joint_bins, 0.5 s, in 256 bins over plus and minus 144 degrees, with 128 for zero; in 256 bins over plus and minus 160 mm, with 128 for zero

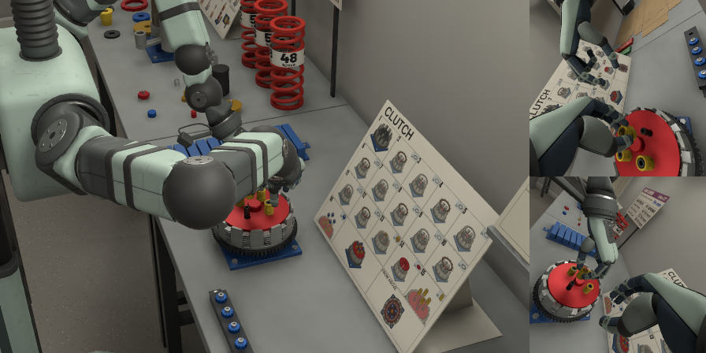R joints 130 65 44 129 28 -5 -75, 415 -157 192, -2 19 -98, 63 76 13, 29, tips 12 18 105, 20 60 106, 5 61 106, -8 34 55. L joints 136 -9 40 123 13 21 -15, 391 -61 148, 0 0 -100, -72 70 0, 12, tips 12 -25 104, 20 -48 105, 6 -50 105, -8 -36 47. Torso joints 698. Base. Camera 7 -1276 1054, 27 78 -57, 94 -33 -1

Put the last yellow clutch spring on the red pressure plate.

128 128 128 128 128 128 128 93 128 128 128 128 128 128 128 128 128 128 128 128 127 126 129 128 129 129 129 0 128 128 128 128 128 128 128 128 128 128 128 128 128 128 128 128
